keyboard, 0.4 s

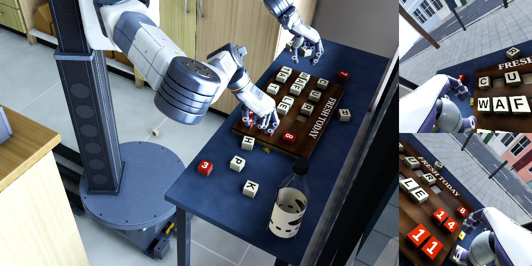R 182 761 827, 0 100 0, 94 0 -33, 38, tips 15 21 124, 24 73 126, 6 73 125, -9 40 66, -22 40 59. L 371 750 1138, 5 100 -7, -100 6 5, 38, tips 15 -21 124, 24 -73 126, 6 -73 125, -10 -40 66, -21 -39 59. Base. Camera 1588, 2 69 72, 100 -3 0

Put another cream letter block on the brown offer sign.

R> a15 f21 s13 q1 L> d16 f2 w49 i1 q34 j1
